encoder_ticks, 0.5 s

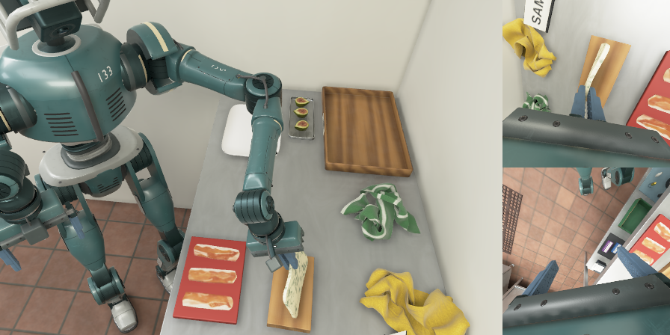R joints 104 53 -87 121 -75 97 -111, 369 -194 243, 0 0 -100, 0 100 0, 110. L joints 91 26 -99 71 -112 83 5, 624 217 127, 30 30 -91, -62 -66 -42, 6. Torso joints 441. Base. Camera 914 -132 902, -54 42 -73, 59 80 3
3235,2651,1054,3427,1193,3157,789,110,3083,2347,917,2858,779,2989,2103,6,441,0,0,2048

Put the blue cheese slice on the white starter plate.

3235,2651,1054,3427,1193,3157,789,110,3126,2381,969,2843,873,3071,2100,8,441,0,0,2048
